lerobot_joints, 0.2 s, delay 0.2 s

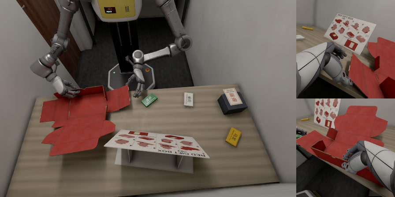R joints 5 33 4 116 64 -82 19, 526 -302 62, -20 53 -82, 97 22 -9, 0, tips 18 47 132, 26 60 134, 6 59 134, -11 59 131. L joints 26 35 -75 112 -37 -71 151, 554 38 56, 56 -60 -56, -79 -60 -14, 85, tips 10 1 134, 25 -100 135, 7 -101 135, -11 -101 132. Torso joints 730. Base. Camera 1085 110 899, -48 4 -88, 9 100 -1
{"right_j1.pos": 5.0, "right_j2.pos": 32.8, "right_j3.pos": 3.9, "right_j4.pos": 116.0, "right_j5.pos": 63.5, "right_j6.pos": -81.7, "right_j7.pos": 19.2, "right_grip.pos": 0, "right_thumb_x.pos": 18.1, "right_thumb_y.pos": 46.5, "right_thumb_z.pos": 131.7, "right_index_x.pos": 25.7, "right_index_y.pos": 59.8, "right_index_z.pos": 133.9, "right_middle_x.pos": 6.0, "right_middle_y.pos": 59.4, "right_middle_z.pos": 133.8, "right_ring_x.pos": -10.9, "right_ring_y.pos": 58.5, "right_ring_z.pos": 130.7, "left_j1.pos": 25.7, "left_j2.pos": 35.3, "left_j3.pos": -75.2, "left_j4.pos": 111.9, "left_j5.pos": -36.8, "left_j6.pos": -70.8, "left_j7.pos": 151.0, "left_grip.pos": 82, "left_thumb_x.pos": 10.2, "left_thumb_y.pos": 0.7, "left_thumb_z.pos": 133.8, "left_index_x.pos": 24.6, "left_index_y.pos": -100.3, "left_index_z.pos": 135.4, "left_middle_x.pos": 6.7, "left_middle_y.pos": -100.6, "left_middle_z.pos": 135.2, "left_ring_x.pos": -11.3, "left_ring_y.pos": -101.5, "left_ring_z.pos": 131.7, "t1.pos": 730.4, "forward.pos": 0.0, "left.pos": 0.0, "turn_left.pos": 0.0}

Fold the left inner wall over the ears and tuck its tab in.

{"right_j1.pos": 4.9, "right_j2.pos": 32.7, "right_j3.pos": 3.7, "right_j4.pos": 115.4, "right_j5.pos": 63.7, "right_j6.pos": -81.7, "right_j7.pos": 18.8, "right_grip.pos": 0, "right_thumb_x.pos": 25.1, "right_thumb_y.pos": 82.6, "right_thumb_z.pos": 109.7, "right_index_x.pos": 20.8, "right_index_y.pos": 37.7, "right_index_z.pos": 122.0, "right_middle_x.pos": 5.9, "right_middle_y.pos": 51.5, "right_middle_z.pos": 130.0, "right_ring_x.pos": -10.9, "right_ring_y.pos": 56.6, "right_ring_z.pos": 130.2, "left_j1.pos": 25.5, "left_j2.pos": 35.1, "left_j3.pos": -61.4, "left_j4.pos": 112.8, "left_j5.pos": -7.3, "left_j6.pos": -50.8, "left_j7.pos": 149.3, "left_grip.pos": 86, "left_thumb_x.pos": 10.2, "left_thumb_y.pos": 1.7, "left_thumb_z.pos": 133.8, "left_index_x.pos": 24.6, "left_index_y.pos": -103.5, "left_index_z.pos": 135.4, "left_middle_x.pos": 6.7, "left_middle_y.pos": -103.7, "left_middle_z.pos": 135.2, "left_ring_x.pos": -11.3, "left_ring_y.pos": -104.6, "left_ring_z.pos": 131.7, "t1.pos": 729.8, "forward.pos": 0.1, "left.pos": 0.1, "turn_left.pos": 0.0}
